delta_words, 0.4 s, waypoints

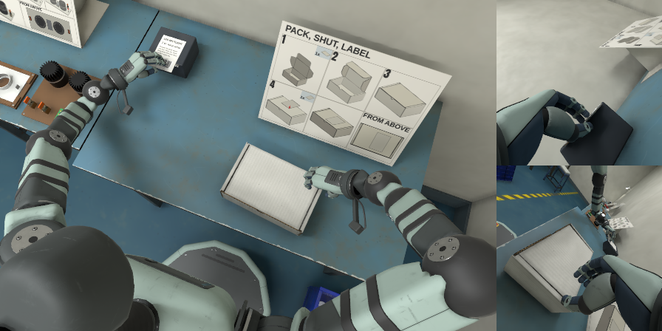R 170 845 203, 0 100 1, -87 -1 50, 35, tips 13 15 104, 17 63 105, 3 63 105, -10 64 103. L -269 899 600, 65 59 48, -47 81 -35, 7, tips 13 -29 104, 20 -48 105, 5 -48 106, -8 -34 56. Base. Camera 1777, -1 95 30, 100 1 0

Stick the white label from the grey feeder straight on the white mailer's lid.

R right 0t500500500i500500500m500500500r500500500 L near 2 tipright 1 close 7t500494498i499503499m500506497r500500498 B500500500
